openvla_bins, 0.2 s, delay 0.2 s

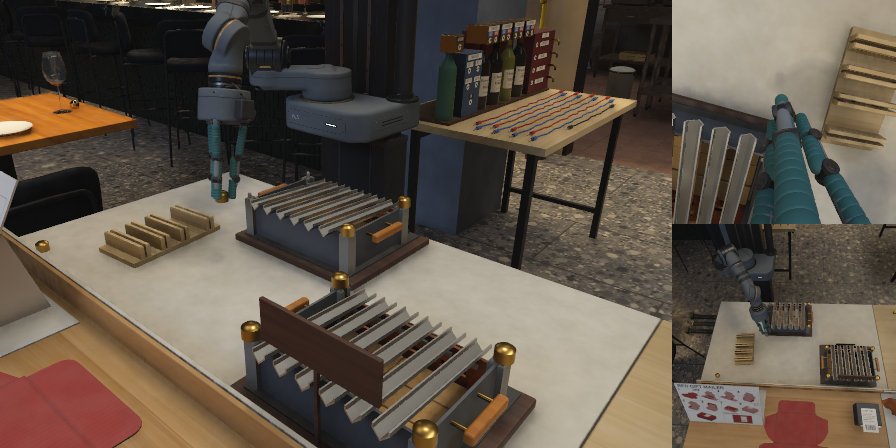R -227 -64 1125, -6 99 16, -94 -1 -34, 25. Base. Camera 544, 0 -91 -41

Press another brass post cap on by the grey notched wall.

140 121 141 128 128 128 32 128 128 128
